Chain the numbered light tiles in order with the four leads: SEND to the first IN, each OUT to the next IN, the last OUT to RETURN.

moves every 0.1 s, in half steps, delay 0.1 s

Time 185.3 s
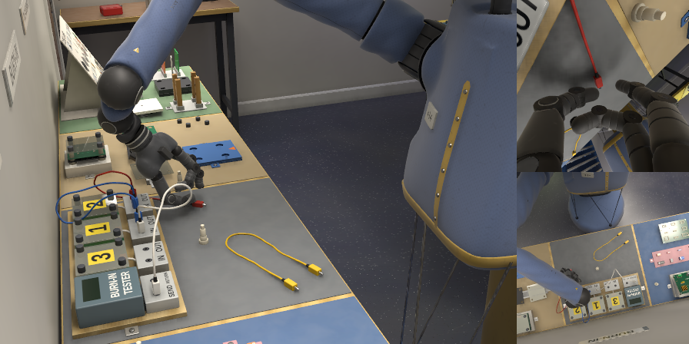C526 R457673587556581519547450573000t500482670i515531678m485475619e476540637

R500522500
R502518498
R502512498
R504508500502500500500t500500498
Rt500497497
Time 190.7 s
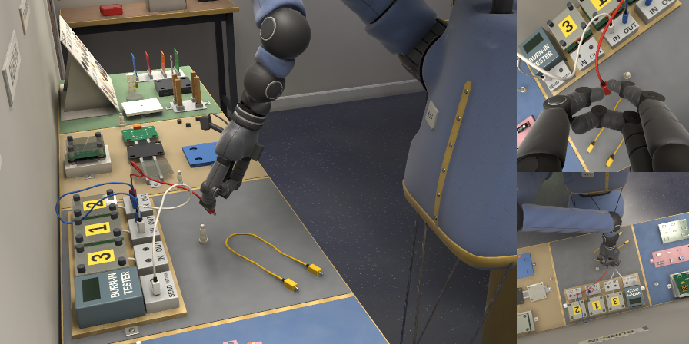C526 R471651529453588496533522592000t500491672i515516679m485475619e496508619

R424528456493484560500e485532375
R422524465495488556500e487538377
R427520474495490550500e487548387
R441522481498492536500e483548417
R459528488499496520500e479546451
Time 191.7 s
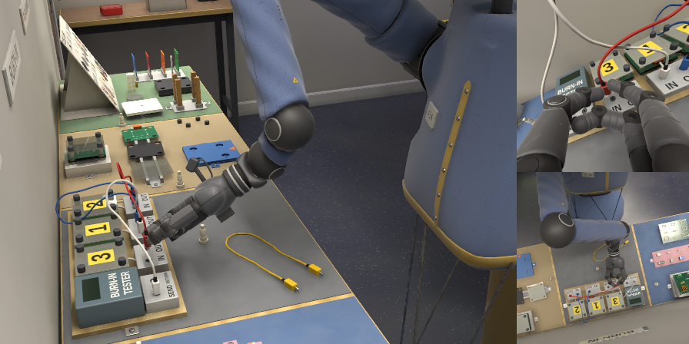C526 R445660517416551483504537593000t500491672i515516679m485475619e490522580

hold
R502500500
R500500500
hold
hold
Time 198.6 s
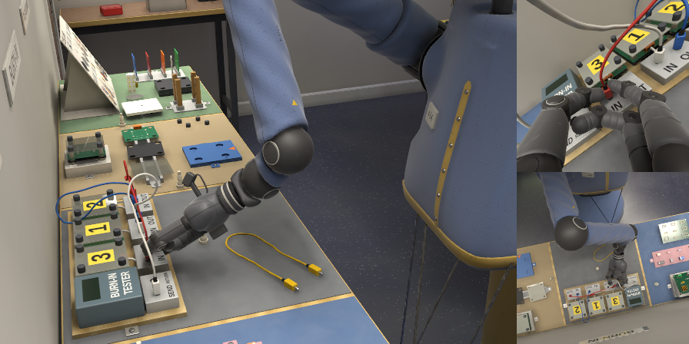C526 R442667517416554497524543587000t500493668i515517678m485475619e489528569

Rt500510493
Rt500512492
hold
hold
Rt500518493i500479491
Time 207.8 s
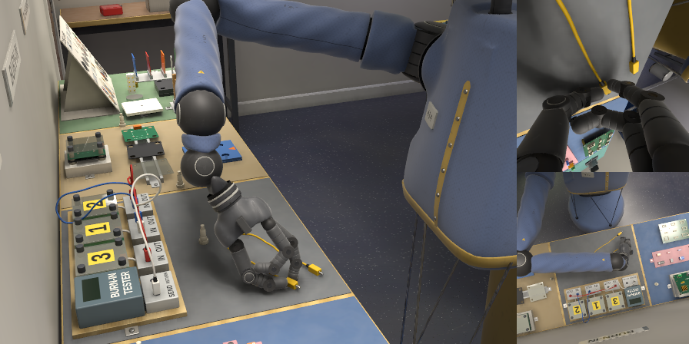C526 R507676503555581480583451527000t500491672i515516679m485475619e463572627

R502474500i500484494
R502490498t500508496
hold
hold
R502474496493494510500
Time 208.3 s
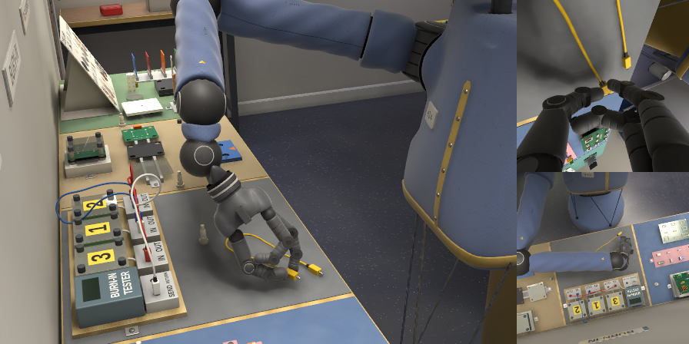C526 R507672503555581479583451527000t500491672i515516679m485475619e464570628

R502446494485490519500
R503426488478484531500e523430521
R503418484474478539500e529418520
R503414480473476545500e533414518
R501414480475476547500e537416512
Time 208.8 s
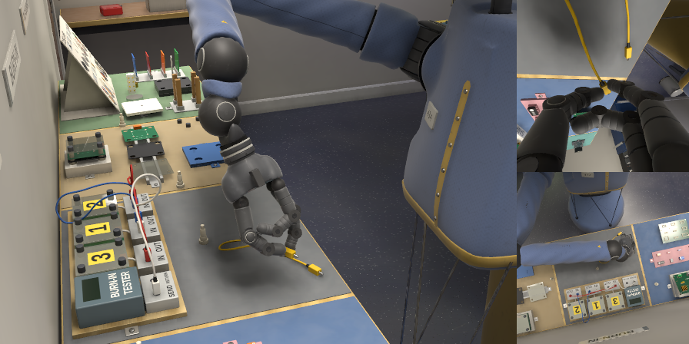C526 R507658500540588472587475543000t500491672i515516679m485475619e469555632

R497416480479474547500e539416510
R493420482481474547500e540424508
R477432487485474547500e540430508
R458452494487474549500e535444512
R446488505491476550500e521468515
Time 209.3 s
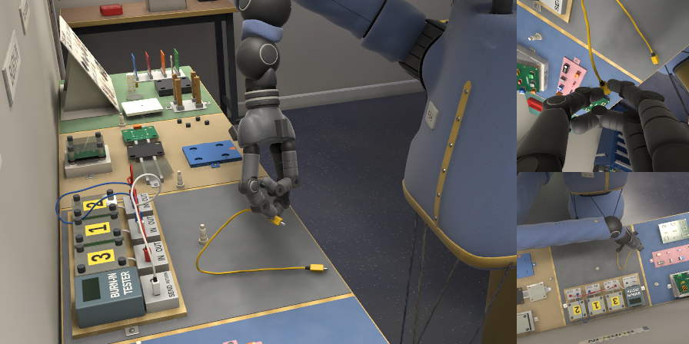C526 R501635495504591460570526566000t500491672i515516679m485475619e480532634

R439520516493476552500e509490515
R441542523497476552500e499504510
R445550523499478552500e492512500
R445552521503478554500e489516489
R443550517507480554500e483520479
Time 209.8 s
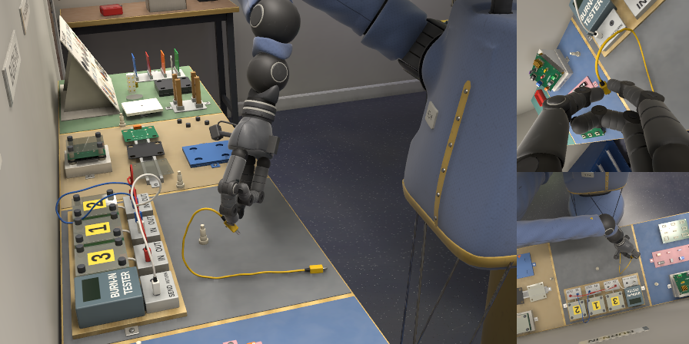C526 R484642500471583453533555577000t500491672i515516679m485475619e483528636

R437548512509482555500e480526471
R433544508511482555500e478528465
R432538502513484555500e479528455
R430532498515486553500e479530447
R432528494515490549500
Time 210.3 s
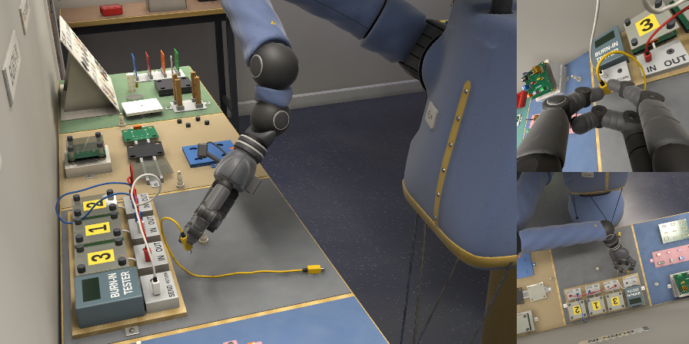C526 R464653503441565452489552585000t500491672i515516679m485475619e478533628

R436528492514494541500
R450530493509496525500
R466530494503498510500
R484520499
hold
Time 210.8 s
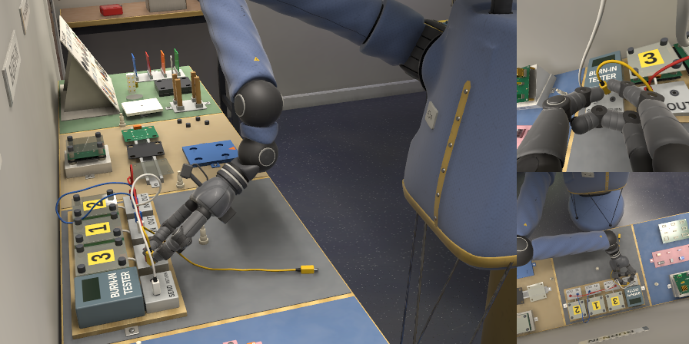C526 R450661502429553454473540588000t500491672i515516679m485475619e473542620

R504498496
R504498496
hold
hold
hold
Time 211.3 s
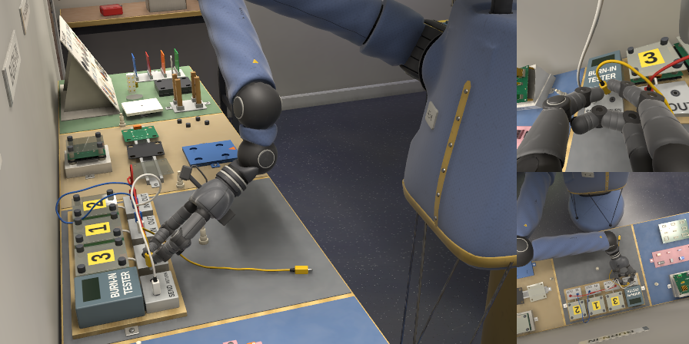C526 R450661501429553454473540588000t500491672i515516679m485475619e472543620

hold
hold
hold
hold
hold
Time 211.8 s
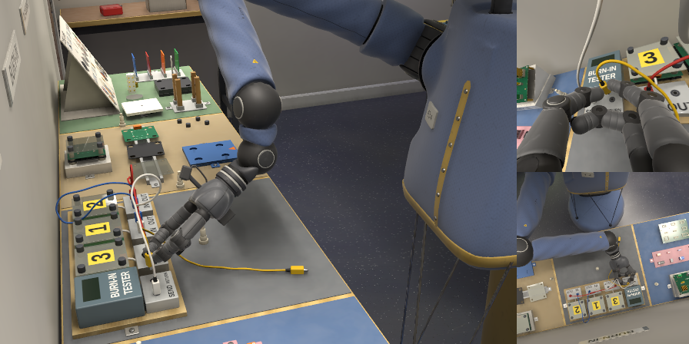C526 R450661501429553454473540588000t500491672i515516679m485475619e472543620

hold
hold
R506512498502500500500e496508494
R508526500e493518490
R506524498
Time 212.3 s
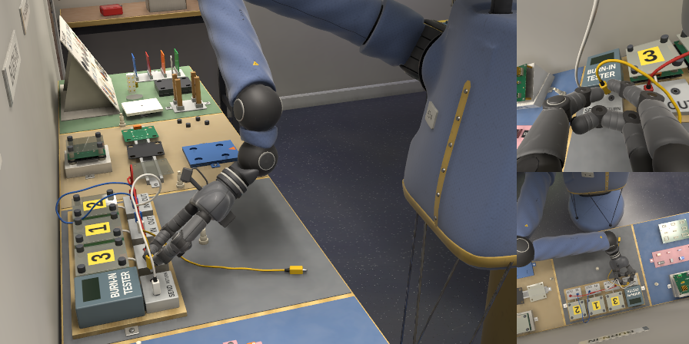C526 R450663502429554454473540588000t500491672i515516679m485475619e472544619

R502514498
R502510500
R502510500
R502510498
R502510498
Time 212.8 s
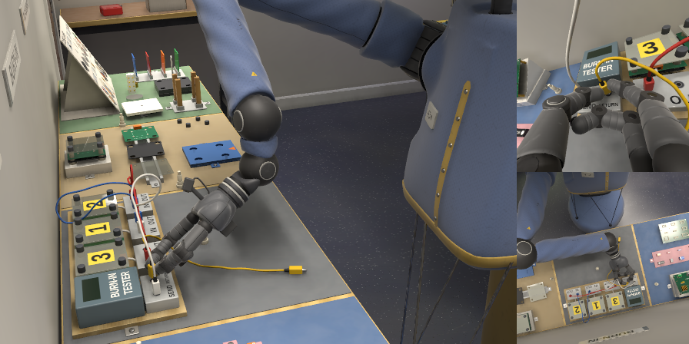C526 R450667502429554454473540588000t500491672i515516679m485475619e471547618

R502510498
R502508498
hold
hold
hold
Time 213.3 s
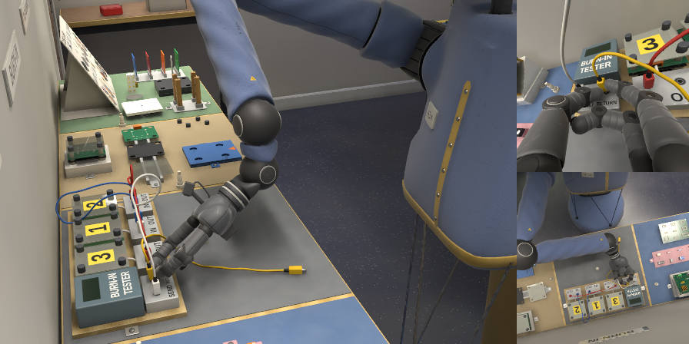C526 R450669502429554454473539588000t500489673i515511677m485475619e470549618

hold
hold
R502498496t500491500i500511500
Rt500485499i500512498
Rt500485499i500511498
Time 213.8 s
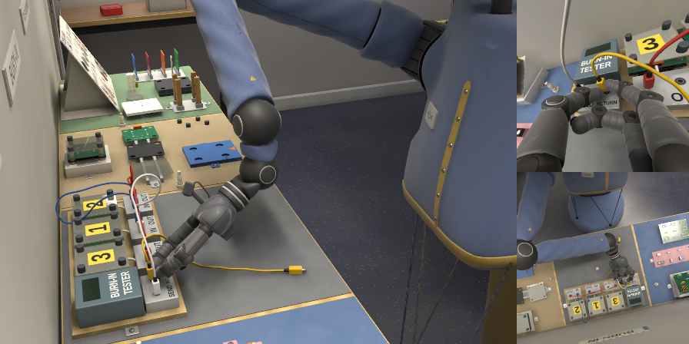C526 R450669502429554454473539588000t500487672i515514677m485475619e470549618

Rt500492498i500516500
Rt500503498i500511502
Rt500506499i500507503
Rt500506499
hold
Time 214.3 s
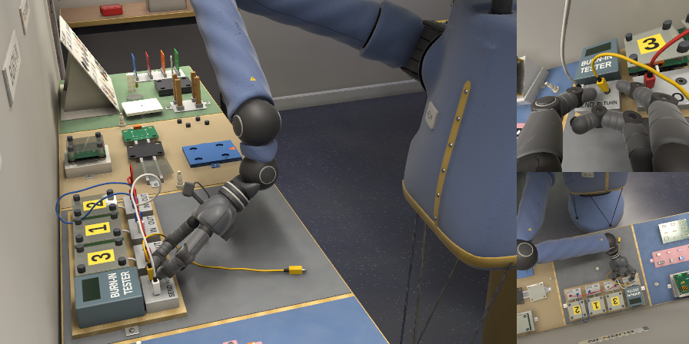C526 R450669502429554454473540588001t500480670i515531678m485475619e470549618

hold
R498494494504500498500t500501500
R495488488506500496500
R493488486506500496500
R495490490506500496500
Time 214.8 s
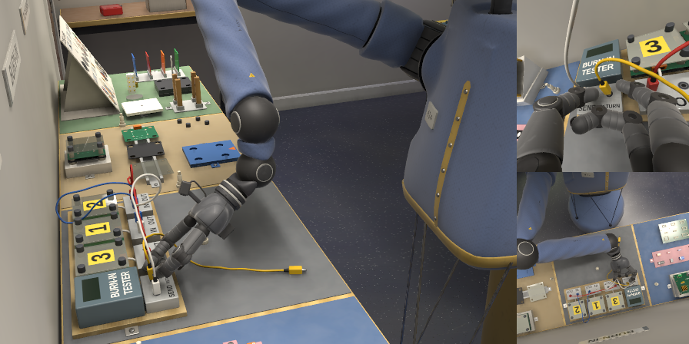C526 R449668500430556455474538589000t500482670i515531678m485475619e471548616

R496492494
R500496496
hold
hold
Rt500512500i500490500
Ri500482498
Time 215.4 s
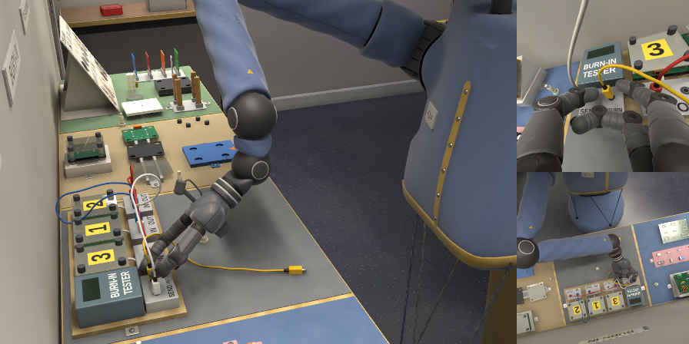C526 R448667499431558457474536590000t500482670i515531678m485475619e471546615

Ri500482498
Rt500506498i500481496
Rt500508494i500478493
hold
Rt500506495
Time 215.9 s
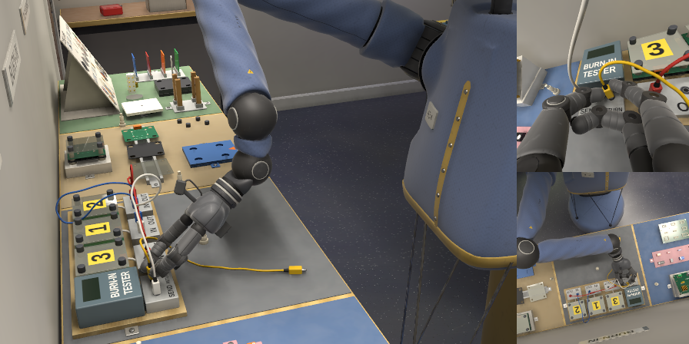C526 R448668499431558457474536590000t500493669i515518679m485475619e471546615

Rt500506495
Rt500506494i500483493
Rt500507494
hold
hold
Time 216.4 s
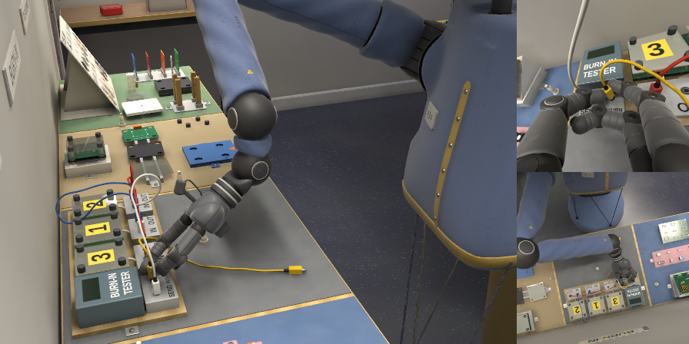C526 R448667499431558457474536590000t500494665i515517679m485475619e471546615

Rt500515496i500479490
Rt500516496i500478490
hold
Ri500475489
Rt500512494i500474488
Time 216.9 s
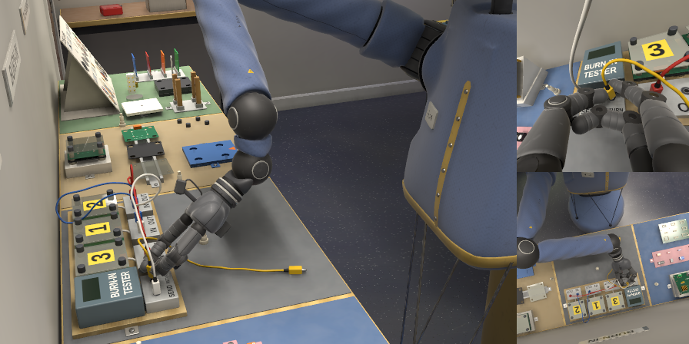C526 R448667499431558457474536590000t500497667i515519679m485475619e471546615

hold
hold
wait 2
R504510500499500512500
R506520498497500522500e488528459
R506526498497500516500e490528467
